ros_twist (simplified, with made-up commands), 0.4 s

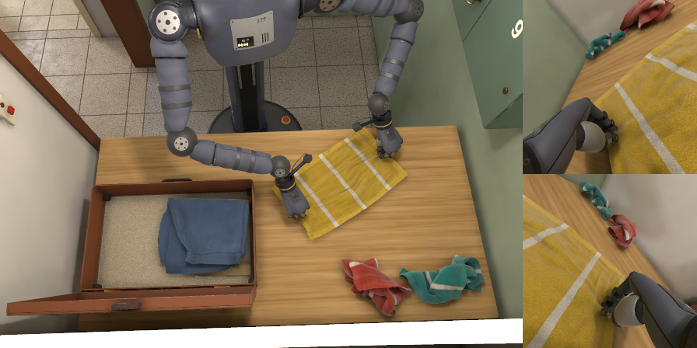R 550 37 19, 1 1 -100, 95 32 2, 0, tips 16 39 125, 21 50 126, 5 51 126, -13 47 121, -28 49 109. L 431 391 19, 2 1 -100, -95 -32 -2, 0, tips 16 -40 125, 22 -53 126, 4 -49 126, -12 -46 122, -28 -49 109. Base. Camera 900 -164 1402, -35 7 -94, 26 97 -2

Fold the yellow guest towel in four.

right_twist: {linear: {x: 0.001, y: -0.002, z: 0.042}, angular: {x: -0.01, y: 0.02, z: 0.00}}
right_gripper: {position: 0.000}
right_thumb: {thumb_x: 0.000, thumb_y: 0.000, thumb_z: 0.000}
right_index: {index_x: 0.000, index_y: 0.000, index_z: 0.000}
right_middle: {middle_x: 0.000, middle_y: 0.000, middle_z: 0.000}
right_ring: {ring_x: 0.000, ring_y: 0.000, ring_z: 0.000}
right_little: {little_x: 0.000, little_y: 0.000, little_z: 0.000}
left_twist: {linear: {x: 0.000, y: 0.000, z: 0.042}, angular: {x: -0.01, y: 0.02, z: 0.00}}
left_gripper: {position: 0.000}
left_thumb: {thumb_x: 0.000, thumb_y: 0.000, thumb_z: 0.000}
left_index: {index_x: 0.000, index_y: 0.000, index_z: 0.000}
left_middle: {middle_x: 0.000, middle_y: 0.000, middle_z: 0.000}
left_ring: {ring_x: 0.000, ring_y: 0.000, ring_z: 0.000}
left_little: {little_x: 0.000, little_y: 0.000, little_z: 0.000}
cmd_vel: {linear: {x: 0.000, y: 0.000}, angular: {z: 0.000}}
